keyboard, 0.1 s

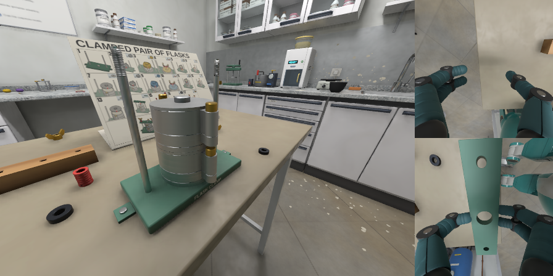R -195 63 -26, -1 100 0, 66 1 -75, 38, tips 0 -27 130, 12 28 130, -12 28 130. L -512 45 -21, 0 100 0, 77 0 64, 68, tips 0 49 145, 12 -35 137, -12 -37 139. Base. Head -32 24. Camera 175, 0 41 91, 100 0 0

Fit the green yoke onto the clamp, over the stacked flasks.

R> d15 r14 w18 e1 x15 L> x17 thumb 0 -3 -4 index 0 3 -1 middle 0 3 0
